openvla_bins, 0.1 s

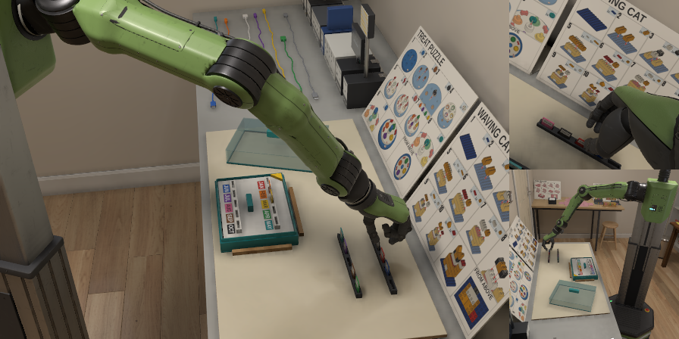R 264 137 1377, 4 77 64, 99 -10 6, 16, tips 15 31 124, 24 62 126, 7 62 126, -10 40 66. Base. Camera 1789, -5 -83 -55

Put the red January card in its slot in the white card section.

128 131 130 128 128 128 43 128 128 128 128 128 128 128 128 128 128 128 128 128 128 128
